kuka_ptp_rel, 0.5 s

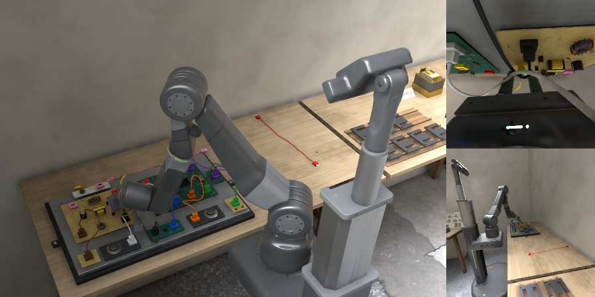R joints -54 47 112 -101 39 -34, 464 338 74, 73 -5 -68, 1 100 -7, 30. Torso joints 444. Base. Camera -741 671 1206, 69 -39 -61, -48 -88 2

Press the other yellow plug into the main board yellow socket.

PTP_REL {A1 -4.68, A2 -10.84, A3 -7.99, A4 48.72, A5 0.31, A6 -46.86}
